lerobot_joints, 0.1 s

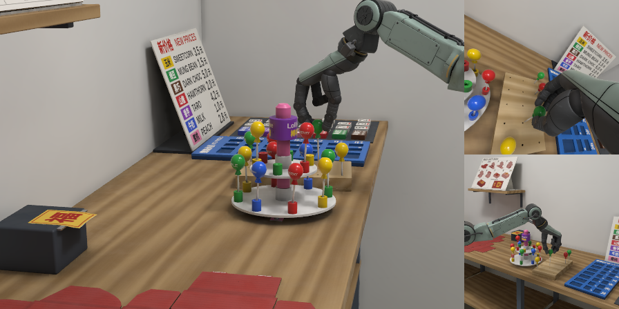R joints 34 20 91 9 -76 -14, 621 -310 984, -1 0 -100, 94 -34 0, 21, tips 20 36 149, 31 76 149, 8 77 149, -13 50 70. Torso joints 777. Base. Camera 317 1330 1324, 28 -93 -24, -96 -29 -2
{"j1.pos": 34.2, "j2.pos": 20.4, "j3.pos": 91.4, "j4.pos": 8.7, "j5.pos": -76.0, "j6.pos": -13.7, "grip.pos": 18, "thumb_x.pos": 19.9, "thumb_y.pos": 36.5, "thumb_z.pos": 148.6, "index_x.pos": 30.9, "index_y.pos": 75.9, "index_z.pos": 149.5, "middle_x.pos": 8.4, "middle_y.pos": 76.5, "middle_z.pos": 149.4, "ring_x.pos": -13.5, "ring_y.pos": 50.2, "ring_z.pos": 70.2, "t1.pos": 776.7, "forward.pos": 0.0, "left.pos": 0.0, "turn_left.pos": 0.0}

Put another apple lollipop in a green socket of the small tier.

{"j1.pos": 34.2, "j2.pos": 20.7, "j3.pos": 95.2, "j4.pos": 9.5, "j5.pos": -79.9, "j6.pos": -13.8, "grip.pos": 5, "thumb_x.pos": 19.9, "thumb_y.pos": 44.8, "thumb_z.pos": 146.6, "index_x.pos": 30.1, "index_y.pos": 72.2, "index_z.pos": 148.6, "middle_x.pos": 8.4, "middle_y.pos": 72.8, "middle_z.pos": 148.2, "ring_x.pos": -13.5, "ring_y.pos": 51.3, "ring_z.pos": 68.7, "t1.pos": 776.8, "forward.pos": 0.0, "left.pos": 0.0, "turn_left.pos": 0.0}
